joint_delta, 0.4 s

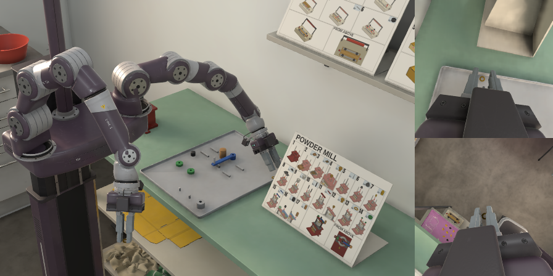R joints -12 23 26 99 -56 29 110, 504 -188 1147, 31 -35 -88, -75 -66 0, 14. L joints 77 87 15 44 63 47 -131, 320 655 898, 65 -4 -75, -7 -100 0, 26. Torso joints 908. Base. Camera 1616 -947 2276, -62 59 -52, 69 72 0

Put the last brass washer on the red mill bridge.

R500500500500500500500496 L498497502502503498499500 B500500500
